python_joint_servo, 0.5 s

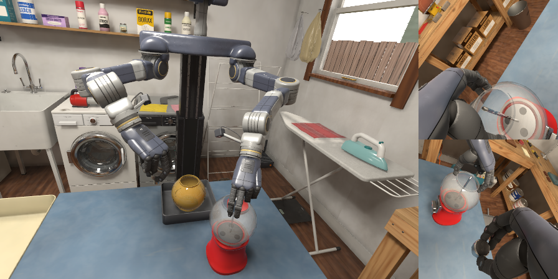R joints 43 84 -78 61 102 -67 -40, 644 -220 1133, 0 0 -100, 60 80 0, 18, tips 15 31 124, 24 67 125, 6 60 125, -10 43 56, -22 42 51. L joints 11 86 -99 53 80 -44 20, 692 5 1051, 0 0 -100, -88 47 0, 72, tips 15 -3 124, 24 -91 125, 6 -91 125, -10 -43 56, -22 -42 51. Torso joints 716. Base. Camera 1120 -219 1468, -87 25 -43, 24 97 9
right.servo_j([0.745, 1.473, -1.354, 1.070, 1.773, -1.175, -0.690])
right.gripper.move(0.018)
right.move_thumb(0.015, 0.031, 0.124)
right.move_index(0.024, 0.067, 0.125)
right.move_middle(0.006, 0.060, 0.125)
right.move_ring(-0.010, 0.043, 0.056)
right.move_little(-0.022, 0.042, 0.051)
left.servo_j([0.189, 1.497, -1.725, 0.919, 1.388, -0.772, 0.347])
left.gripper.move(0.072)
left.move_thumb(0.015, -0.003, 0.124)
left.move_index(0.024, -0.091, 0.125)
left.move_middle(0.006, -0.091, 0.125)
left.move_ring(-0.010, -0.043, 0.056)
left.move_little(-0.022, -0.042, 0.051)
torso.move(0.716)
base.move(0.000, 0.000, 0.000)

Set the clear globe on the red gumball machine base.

right.servo_j([0.745, 1.473, -1.354, 1.070, 1.774, -1.176, -0.690])
right.gripper.move(0.003)
right.move_thumb(0.017, 0.047, 0.119)
right.move_index(0.022, 0.054, 0.122)
right.move_middle(0.005, 0.057, 0.124)
right.move_ring(-0.011, 0.042, 0.056)
right.move_little(-0.021, 0.041, 0.051)
left.servo_j([0.189, 1.499, -1.724, 0.920, 1.387, -0.773, 0.347])
left.gripper.move(0.077)
left.move_thumb(0.015, 0.000, 0.124)
left.move_index(0.024, -0.094, 0.125)
left.move_middle(0.006, -0.094, 0.125)
left.move_ring(-0.010, -0.044, 0.055)
left.move_little(-0.021, -0.042, 0.051)
